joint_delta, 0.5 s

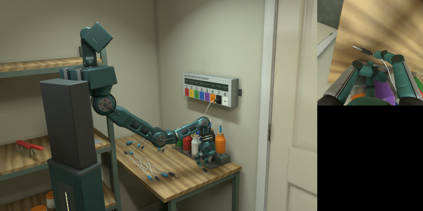R joints 33 44 61 -26 -100 -105, 515 -294 43, 9 22 -97, 39 89 24, 29, tips 0 29 106, 18 10 152, -17 10 152. Torso joints 636. Base. Camera -727 -948 755, 77 59 -25, 60 -80 -5

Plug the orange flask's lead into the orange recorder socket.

R512505432501546551501t500500501i500500500m500500501 B500500500
